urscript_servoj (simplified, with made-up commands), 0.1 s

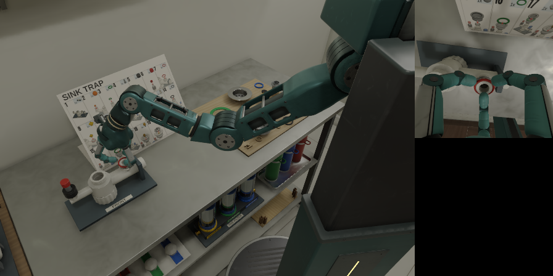R joints -73 43 71 16 -75 153, 228 572 113, 6 5 -100, 18 -98 -4, 32, tips 0 -24 136, 21 12 136, -21 12 136. Torso joints 654. Base. Camera -426 358 783, 73 -7 -68, -11 -99 -2
servoj([-1.2776, 0.7574, 1.2362, 0.2768, -1.3073, 2.6656])
rq_move(201)
set_thumb([0.000, -0.024, 0.136])
set_index([0.021, 0.012, 0.136])
set_middle([-0.021, 0.012, 0.136])
set_torso([0.654])
set_base([0.000, 0.000, 0.0000])

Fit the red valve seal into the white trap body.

servoj([-1.2770, 0.7659, 1.2268, 0.2859, -1.3319, 2.6779])
rq_move(200)
set_middle([-0.021, 0.012, 0.137])
set_base([0.000, 0.000, 0.0001])
